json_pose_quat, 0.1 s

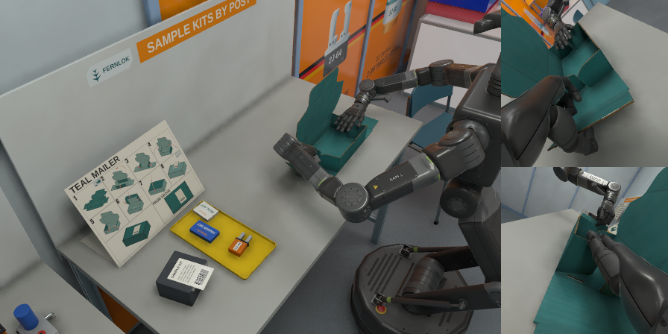R 448 -118 8, -17 48 -86, 8 88 48, 27, tips 51 106 73, 27 143 97, 4 153 102, -17 144 98, -41 126 79. L 481 233 55, 0 -10 -99, 0 99 -10, 30, tips 16 -16 107, 16 -77 108, 6 -44 74, -10 -40 66, -21 -39 60. Base. Camera -64 1311 1125, 45 -60 -66, -81 -58 -2
{"right": {"position": [0.448, -0.118, 0.008], "rotation": [0.092, -0.017, -0.964, -0.248], "gripper": 0.027, "thumb": [0.051, 0.106, 0.073], "index": [0.027, 0.143, 0.097], "middle": [0.004, 0.153, 0.102], "ring": [-0.017, 0.144, 0.098], "little": [-0.041, 0.126, 0.079]}, "left": {"position": [0.481, 0.233, 0.055], "rotation": [0.001, 0.002, -0.999, 0.052], "gripper": 0.030, "thumb": [0.016, -0.016, 0.107], "index": [0.016, -0.077, 0.108], "middle": [0.006, -0.044, 0.074], "ring": [-0.010, -0.040, 0.066], "little": [-0.021, -0.039, 0.060]}, "base": [0.000, 0.000, 0.000]}

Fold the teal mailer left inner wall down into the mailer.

{"right": {"position": [0.444, -0.120, -0.009], "rotation": [0.122, -0.025, -0.963, -0.238], "gripper": 0.029, "thumb": [0.051, 0.104, 0.076], "index": [0.026, 0.144, 0.096], "little": [-0.042, 0.122, 0.084]}, "left": {"position": [0.482, 0.214, 0.077], "rotation": [0.002, 0.002, -0.999, 0.053], "gripper": 0.029, "middle": [0.006, -0.044, 0.075]}}
